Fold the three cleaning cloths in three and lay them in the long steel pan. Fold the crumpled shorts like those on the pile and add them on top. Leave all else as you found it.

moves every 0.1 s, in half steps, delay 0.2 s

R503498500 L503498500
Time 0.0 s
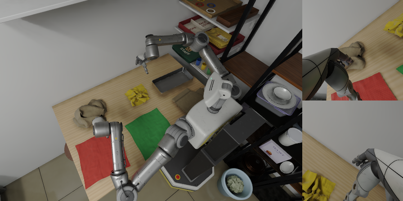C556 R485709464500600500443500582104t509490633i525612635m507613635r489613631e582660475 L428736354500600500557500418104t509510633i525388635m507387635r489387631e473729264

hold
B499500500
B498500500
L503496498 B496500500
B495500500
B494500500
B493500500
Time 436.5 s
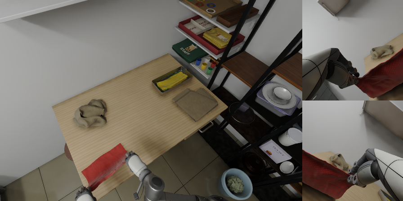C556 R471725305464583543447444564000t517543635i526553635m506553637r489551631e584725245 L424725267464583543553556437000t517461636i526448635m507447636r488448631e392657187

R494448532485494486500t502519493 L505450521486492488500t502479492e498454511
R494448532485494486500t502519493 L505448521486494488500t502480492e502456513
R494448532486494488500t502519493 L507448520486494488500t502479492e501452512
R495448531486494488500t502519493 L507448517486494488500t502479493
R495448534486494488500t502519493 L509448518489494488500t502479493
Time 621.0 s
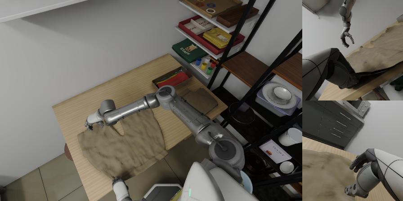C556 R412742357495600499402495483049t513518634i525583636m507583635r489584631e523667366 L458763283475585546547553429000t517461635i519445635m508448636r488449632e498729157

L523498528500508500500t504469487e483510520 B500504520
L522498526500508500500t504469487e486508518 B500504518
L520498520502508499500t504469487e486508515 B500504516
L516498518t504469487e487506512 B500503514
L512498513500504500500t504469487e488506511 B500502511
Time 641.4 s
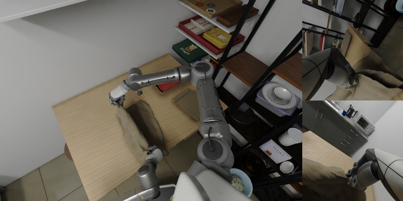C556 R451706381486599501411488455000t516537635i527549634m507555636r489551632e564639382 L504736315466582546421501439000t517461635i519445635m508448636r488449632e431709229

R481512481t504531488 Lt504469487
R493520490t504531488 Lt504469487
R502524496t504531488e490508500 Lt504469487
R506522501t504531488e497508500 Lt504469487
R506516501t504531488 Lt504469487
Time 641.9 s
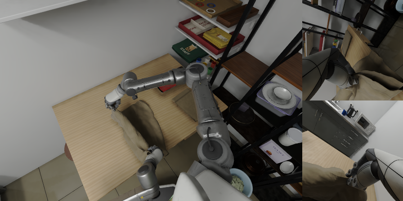C556 R445710376486599501411488455000t516537635i527549634m507555636r489551632e558642382 L504736315466582546421501439000t517461635i519445635m508448636r488449632e431709229

Rt504531488 Lt504469487
R500502497t504531488 Lt504469487
Rt504531488 Lt504469487
Rt504531488 Lt504469487
Rt504531488 Lt504469487
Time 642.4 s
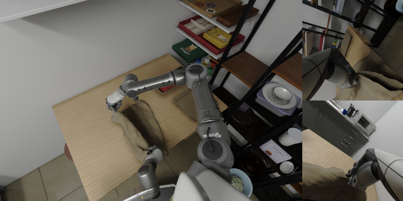C556 R445714377486599501411488455000t516537635i527549634m507555636r489551632e558643382 L504736315466582546421501439000t517461635i519445635m508448636r488449632e431709229

Rt504531488 Lt504469487
Rt504531488 Lt504469487
Rt504531488 Lt504469487
Rt504531488 Lt504469487
Rt504531488 Lt504469487
Rt504531488 Lt504469487
R504500499t504531488 Lt504469487
R508504501498500501500t504531488 L502500499t504469487
R514510505498500504500t504531488 L504502499t504469487
R517514510498500504500t504531488 L506504501498500501500t504469487
R522520513498500504500t504531488 L507506502t504469487
R523520515498500507500t504531488 L507506502498500501500t504469487
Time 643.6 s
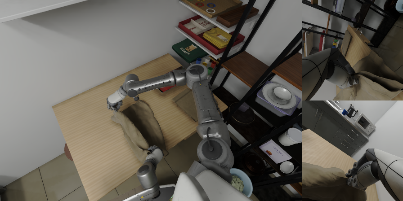C556 R447715378485599500412487455000t516537635i527549634m507555636r489551632e559644382 L504736315466582546421501439000t517461635i519445635m508448636r488449632e431709229

R525524514498498507500t504531488 L508506501498500501500t504469487
R526522515498498507500t504531488 L510506503498502501500t504469487
R526522515498500507500t504531488 L510506503498502501500t504469487
R526522515t504531488 L510506503498500501500t504469487
R526522515498500504500t504531488 L510508503t504469487
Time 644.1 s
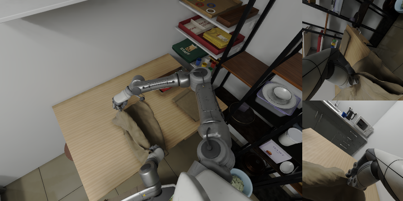C556 R453721382480598498413481455000t516537635i527549634m507555636r489551632e565649381 L506738317465583544421499439000t517461635i519445635m508448636r488449632e433710231

R526522515498500507500t504531488 L511508504498500501500t504469487
R526520515498500507500t504531488 L511508504t504469487
R527520517498498507500t504531488 L511508504498500501500t504469487
R526520515498498507500t504531488e511522494 L511508504498500501500t504469487
R526520515498500507500t504531488 L512508506498500501500t504469487
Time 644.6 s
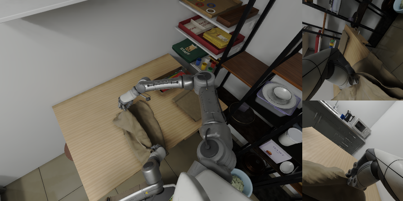C556 R459727387474597496414475456000t516537635i527549634m507555636r489551632e571655380 L508741318464583543421497439000t517461635i519445635m508448636r488449632e435710234

R529520516496500505500t504531488 L514508505498500501500t504469487
R529522516496498505500t504531488 L514510505498500501500t504469487
R527520517499500506500t504531488 L514510505t504469487
R526520515499500506500t504531488 L514510505498500501500t504469487
R528520514499500506500t504531488 L512508503498500501500t504469487
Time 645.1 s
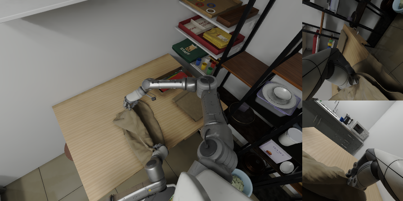C556 R465733391470595493416470456000t516537635i527549634m507555636r489551632e576660378 L511743320464583542421496439000t517461635i519445635m508448636r488449632e439711236

R528522514496498505500t504531488 L511510504498500504500t504469487
R526522515496498505500t504531488 L511510504t504469487
R526520515499500506500t504531488 L511510504497500502500t504469487
R526520515499500506500t504531488 L511512504t504469487
R528520514498498504500t504531488 L511512504497500502500t504469487
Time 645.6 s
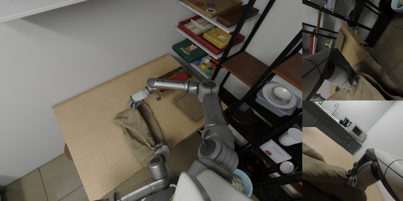C556 R472739396465593490418464456000t516537635i527550634m507555636r489551632e579667375 L514746322462583540421493439000t517461635i519445635m508448636r488449632e442712239

R526522515498500504500t504531488 L511512504497500502500t504469487
R526520515499500506500t504531488e495522494 L512510506497500502500t504469487
R528522514498500507500t504531488e494520495 L511512504497500502500t504469487
R526520515t504531488e491524494 L511512504498500504500t504469487
R526522515498498504500t504531488e488528491 L511514504498500504500t504469487
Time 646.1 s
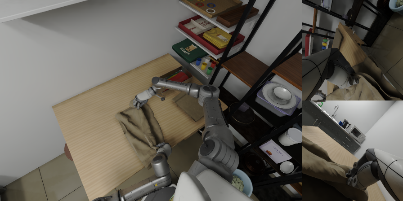C556 R480745401460591489420459456000t516537635i527550634m507555636r489551632e581673373 L517750324460584537421489439000t517461635i519445635m508448636r488449632e446712242

R526522515499498506500t504531488e485524493 L511514504497500502500t504469487
R526524515498500507500t504531488e482526493 L510516503495500504500t504469487
R526522515498500507500t504531488 L511516502t504469487
R525522514t504531488 L510514503498500504500t504469487
R524520512498498504500t504531488 L510514503497500502500t504469487
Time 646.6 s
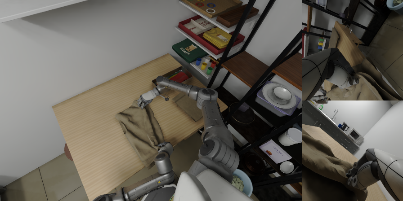C556 R486752406455588486423454456000t516537635i527550634m507555636r489551632e580679371 L519754326457584535422485440000t517461635i519445635m508448636r488449632e450712244

R519516509498498504500t504531488 L508512501497500502500t504469487
R516512505t504531488 L506510501t504469487
R510506503500500503500t504531488 L503506500500500503500t504469487
Rt504531488 Lt504469487
Rt504531488 Lt504469487
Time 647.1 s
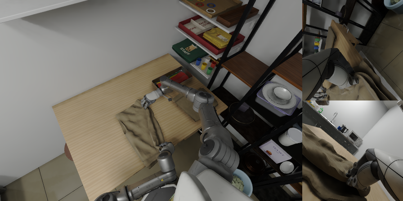C556 R492757409452586484425450456000t516537635i527550634m507555636r489551632e576683370 L521758327455583533422482440000t517461635i519445635m508448636r488449632e454712246

R500496497t504531487 Lt504469487
Rt504531487 Lt504469487
Rt504531488 Lt504469487
Rt504531488 L500500497t504469487
R503498500t504531488 Lt504469487
R505500504t504531487 L503502498t504469487
R508500507t504531487 L503502498t504469487
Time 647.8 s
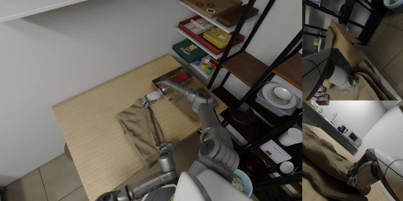C556 R492758410451586484426449457000t516537635i528550634m507555636r489551632e575684369 L521759328454583533422481440000t517461635i519445635m508448636r488449632e454712246

R509502508t504531487 L503502498t504469487
R510504510t504531487 L503502498498500501500t504469487
R510504510501500502500t504531488 L503504498t504469487
R509504508t504531488 L502504499t504469487
R509504506t504531487 L502504499t504469487
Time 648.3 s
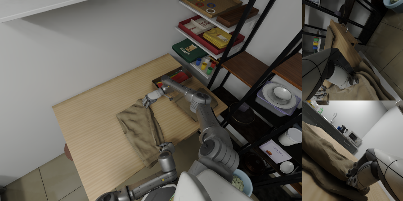C556 R494759412451586484426449457000t516537635i528550634m507555636r489551632e572685370 L522760328454583532422480440000t517461635i519445635m508448636r488449632e455713246

R511504504500500500500t504531487 L502502496t504469487
R510504503t504531487 L502502496498500501500t504469487
R506502501t504531487 Lt504469487
R504500499501500502500t504531487 Lt504469487
Rt504531487 Lt504469487
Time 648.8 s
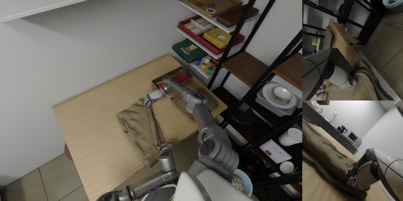C556 R496761415450585484426448457000t516537635i528550634m507555636r489551632e566686370 L522761328454583532422480440000t517461635i519445635m508448636r488449632e456713247

R502496496500500500500t504531487 Lt504469487
Rt504531487 L502500496t504469487
Rt504531487 Lt504469487
Rt504531487 Lt504469487
Rt504530488i493489495 Lt504470487
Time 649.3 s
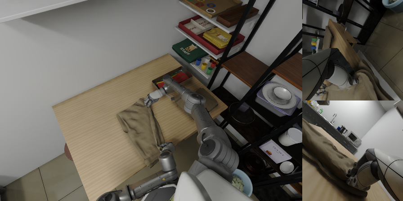C556 R497762415450585483426448457000t516538635i528550634m507555636r489551632e564686370 L522761328454583531423479440000t517461635i519445635m508448636r488449632e456713247

Rt502522492i495495498m499497497r500505500 Lt502478492i503511496m498503497r500495500
Rt500505497i501509502m500508499r500510500 Lt500495497i505498499m499491499r500485501
Rt499494499i503515501m500516501r500522502 Lt499507499i505486500m500485501r500483500
Rt498490500i501517500m500514500r500516500 Lt498511499i503484500m499483500r500490499
Ri500510498m500509500r500508499 Lt498512500i502485499r500493499
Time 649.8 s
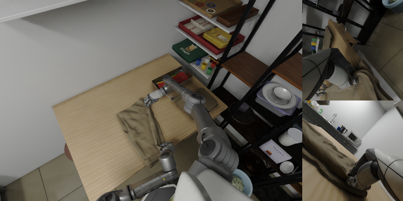C556 R497762416450585483426448457000t517539635i524555636m507557635r489556632e564686370 L522761328454583531423479440000t517459635i522444636m507445635r488443632e456713247

Rt499496500i501506499r500502498 Lt499505500i501494500m499495499
Rm500501500 Lt500501500i500499500
Ri500501500r500501500 Li500502500m500501500
hold
hold
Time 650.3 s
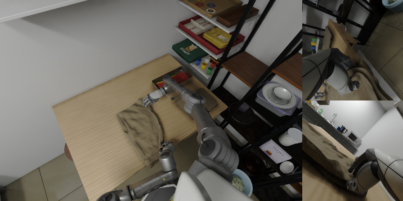C556 R497762416450585483426448457024t515530634i525570635m507571635r489571631e564686370 L523761328454583531423479440027t515470634i525427635m506428635r488429631e456713247

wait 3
R501494494
hold
R501494494
hold
hold
R506496498 L506498501
R514494502 L512498506502500499500
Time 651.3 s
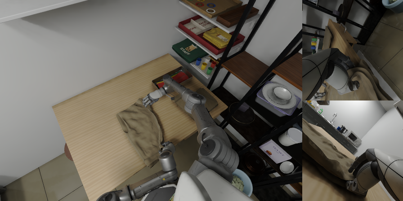C556 R497761415450585483426448457024t515531634i525571635m507571635r489572631e565686370 L522761328454583531423479440025t515470634i525429635m506429635r488429631e456713247

R522494506 L520496510503500498500
R526492508 L524494512505500496500
R526490508 L527492513505500494500
R526488508502500499500 L526492511505500494500
R528482507502500496500e514496502 L524486505504498492500
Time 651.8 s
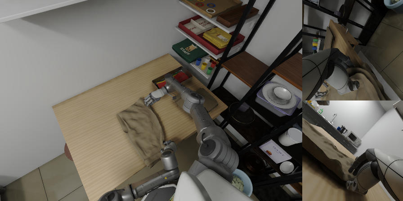C556 R501761418450585483426448457024t515531634i525571635m507571635r489572631e562685370 L526761330455583533422481440025t515470634i525429635m506429635r488429631e459713248

R528474504e555500497 L526476501504498489500
R527466500504502495500e575496497 L523470498506498488500e504500502
R521462495504502495500e569490499 L518468494506498491500
R513462491502502496500e556484499 L510468490506496491500
R506466488502502496500 L503470488506496491500
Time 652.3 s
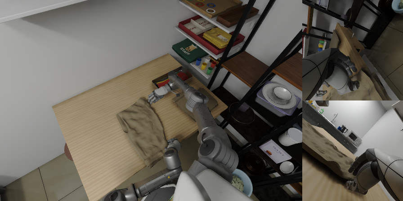C556 R507758421451586484425450456024t515531634i525571635m507571635r489572631e570684370 L532758332460585535422489439025t515470634i525429635m506429635r488429631e462714248

R504464489502500496500 L501468487506494491500
R506462488502500496500 L501468487504494492500e486492505
R506464488 L498470487505494494500e476482515
R504466489500500497500 L495472486504494495500e477486509
R504470492 L493476488504496495500
